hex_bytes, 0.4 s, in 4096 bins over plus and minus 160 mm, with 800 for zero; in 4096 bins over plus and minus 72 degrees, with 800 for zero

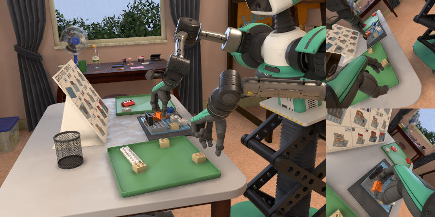R -26 365 1102, -1 100 1, -53 -1 85, 26, tips 15 26 124, 24 67 125, 7 67 125, -10 43 56, -22 42 51. L 122 365 775, 1 100 0, 36 -1 -93, 43, tips 15 -18 124, 24 -76 126, 6 -76 125, -10 -40 66, -21 -39 60. Base. Camera 459, -1 30 95, 100 4 0

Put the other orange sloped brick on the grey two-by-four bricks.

7BC90294B8037FC94DE2780D8217EC8008008008027F37FC8008008008008008008008008008008008008D0800800800800800800800800800800800800800800800800800800
